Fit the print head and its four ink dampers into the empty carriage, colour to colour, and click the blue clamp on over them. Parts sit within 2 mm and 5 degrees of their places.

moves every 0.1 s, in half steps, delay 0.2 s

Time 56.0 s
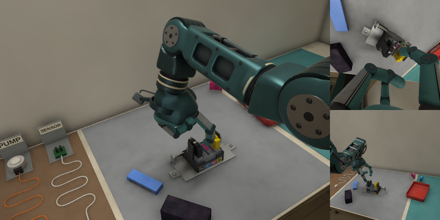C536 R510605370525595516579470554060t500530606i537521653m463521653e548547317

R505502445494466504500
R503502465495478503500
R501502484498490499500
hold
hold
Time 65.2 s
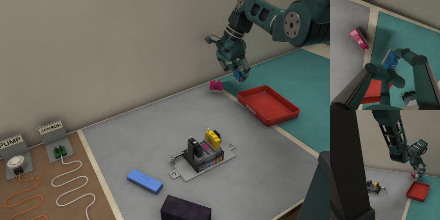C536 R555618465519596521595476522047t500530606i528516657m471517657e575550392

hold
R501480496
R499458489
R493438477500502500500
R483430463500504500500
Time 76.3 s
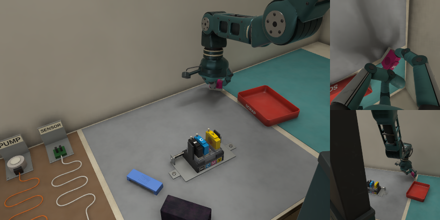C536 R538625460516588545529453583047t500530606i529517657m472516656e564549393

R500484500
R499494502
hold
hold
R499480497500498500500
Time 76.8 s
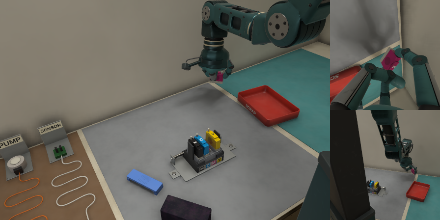C536 R538619460516588545529453583047t500530606i529517657m472516656e565549392

R499456496500496500500
R501434490503486503500
R502422482509474505500
R501430471517460506500
R502446463525448506500
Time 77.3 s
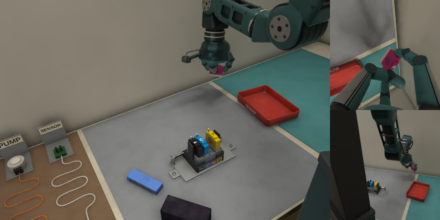C536 R538610459512588546525452584047t500530606i529517657m472516656e566550389

R501468458525442502500
R501486458520440496500
R500496462516438490500
R499500464513438487500
R499500464511438487500
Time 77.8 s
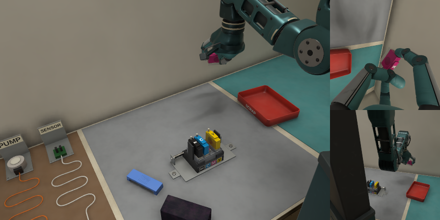C536 R538597450483578561487437577047t500530606i529517657m472516656e575556372

R500500462509438486500
R499500464506440483500
R499500464504440482500
R499502464502438482500
R497502465499438483500
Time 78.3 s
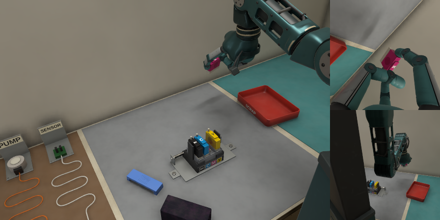C536 R537597440459576551440436548047t500530606i529517657m472516656e580557363

R497504465495438482500
R497504463493438483500
R497502463492438485500
R497502465492438487500
R495502469489444490500
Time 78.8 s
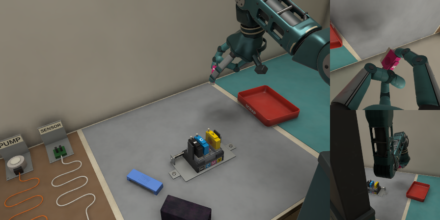C536 R536598429451584521414449505047t500530606i529517657m472516656e581557362

R496504473490454492500
R498504480492466493500
R500502487495478496500
R500500494498490499500
hold
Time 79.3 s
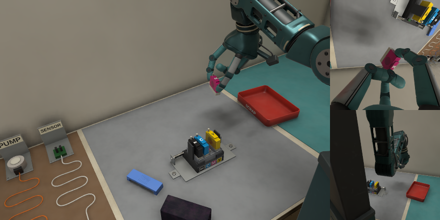C536 R535599420456589491416456468047t500530606i529517657m472516656e579557365

hold
hold
B499500501
B490500501
B475500500
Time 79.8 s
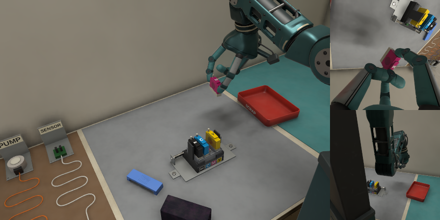C536 R535599419457589489418456465047t500530606i529517657m472516656e579557365

B462500499
B456500499
B458500500
B469500500
B485500501
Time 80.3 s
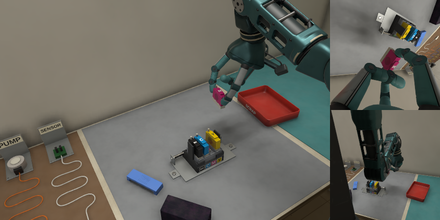C536 R536598402457589489418456465047t500530606i529517657m472516656e579557351

B496500510
B498500527
R498502506498498499500 B495500543
B493500549
R498496487 B493500544
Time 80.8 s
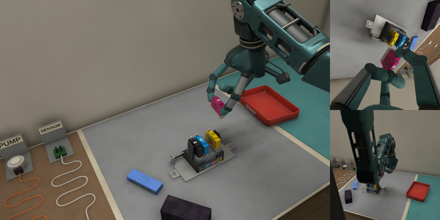C536 R532599394457589486420455461047t500530606i529517657m472516656e578557341

B495500529
hold
R503502509
hold
hold
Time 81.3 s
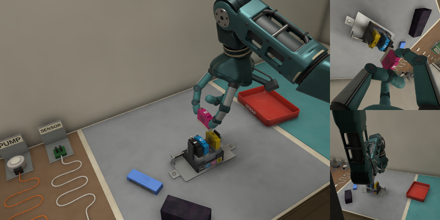C536 R524598383460590481425456451047t500530606i529517657m472516656e575557338

R499498496
hold
hold
hold
hold
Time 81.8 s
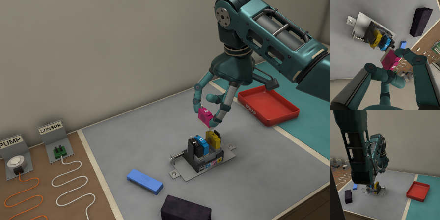C536 R524598384460590481425456451047t500530606i529517657m472516656e575557338

hold
R501514496496502499500
R504528495495502496500
R505532497495502496500
R504526499495502496500
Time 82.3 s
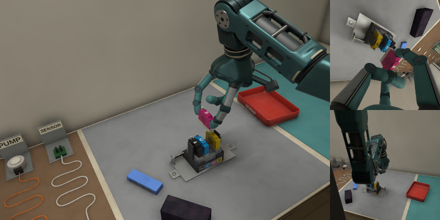C536 R524601384460589480424455453047t500530606i529517657m472516656e575557338

R503514499
hold
hold
hold
R500506500
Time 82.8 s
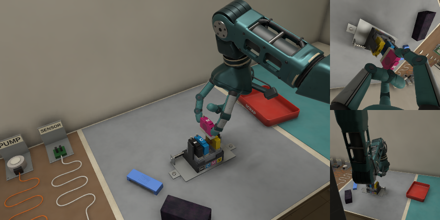C536 R525605384462590478423456455047t500530606i529517657m472516656e575557338

R498516499499500502500
R498526499
R500532500
R500534500
R500532500
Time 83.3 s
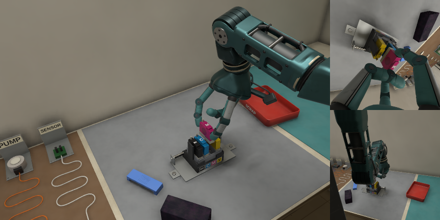C536 R525609383461589478423455455047t500530606i529517657m472516656e576557338

R500526500
R502520501
R502518501
R500518500
R501520498
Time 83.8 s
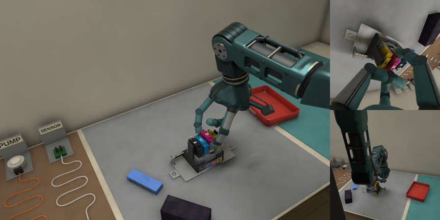C536 R525616383461589478423455455047t500530606i529517657m472516656e576557338

R498518499
R498516499
R498512499
hold
hold
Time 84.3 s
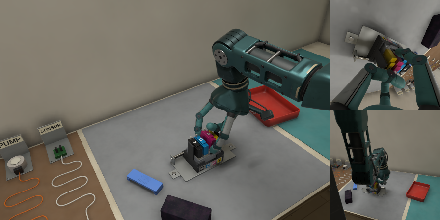C536 R525620384461589478423455455047t500530606i529517657m473516656e576557338

R501496498
R500490500
R498492499
hold
hold
